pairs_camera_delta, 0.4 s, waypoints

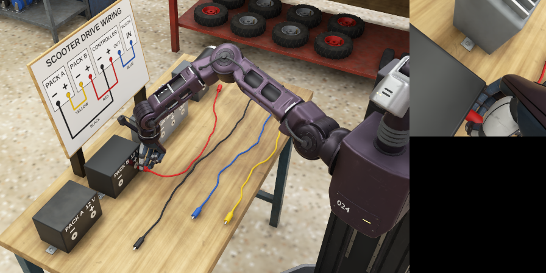R -183 93 1411, -32 92 22, 43 -7 90, 12, tips 12 28 103, 19 52 104, 4 52 104, -9 36 47, -18 35 43. Base. Camera 1072, 0 -73 -68

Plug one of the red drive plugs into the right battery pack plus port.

position x=-1 y=+0 z=+0 grip=-12 thumb thumb_x=+6 thumb_y=+34 thumb_z=-19 index index_x=-2 index_y=-17 index_z=-6 middle middle_x=+0 middle_y=-18 middle_z=-9 ring ring_x=+0 ring_y=-1 ring_z=+1 little little_x=+0 little_y=+0 little_z=+1 | base forward=+0 left=+0 turn_left=+0.0
